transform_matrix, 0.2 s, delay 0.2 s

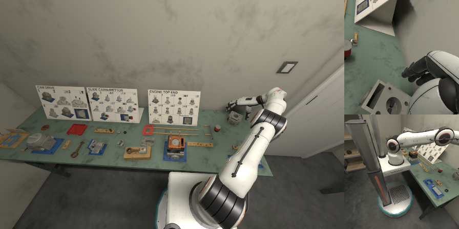R 689 -358 892, -1 1 -100, 57 82 0, 136, tips 21 -15 175, 30 147 177, 6 149 178, -18 150 172, -39 142 148. Base. Head 3 49. Camera 20 159 1634, 65 4 -76, 5 -100 0
matrix: -0.824 0.567 -0.007 0.689 0.567 0.824 0.006 -0.358 0.010 0.001 -1.000 0.892; gripper: 0.136; thumb: 0.021 -0.015 0.175; index: 0.030 0.147 0.177; middle: 0.006 0.149 0.178; ring: -0.018 0.150 0.172; little: -0.039 0.142 0.148
base: 0.000 0.000 0.000
head: 0.053 0.863

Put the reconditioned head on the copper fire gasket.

matrix: -0.819 0.573 -0.001 0.687 0.573 0.819 0.008 -0.361 0.005 0.006 -1.000 0.857; index: 0.030 0.148 0.177; little: -0.040 0.148 0.146
